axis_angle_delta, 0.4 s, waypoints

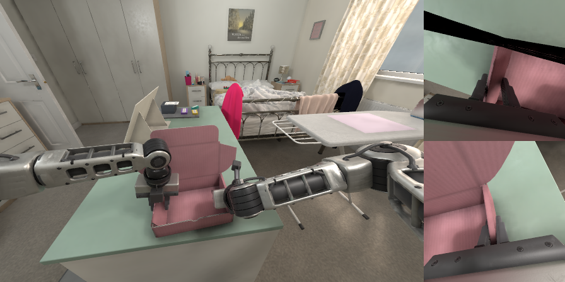R 443 -104 31, 65 4 -76, 5 -100 0, 9. L 422 114 41, 0 15 -99, 5 -99 -15, 30. Base. Head -8 32. Camera 127 -13 458, 84 -12 -53, -14 -99 0

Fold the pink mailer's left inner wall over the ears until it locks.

right position: 0.2 -0.1 -0.6; rotation: -0.14 -0.91 -0.38 1.1; gripper: 0.0
left position: 0.0 0.2 -0.5; rotation: 0.62 0.72 0.30 0.9; gripper: 2.9
base: 0.0 0.0 0.0
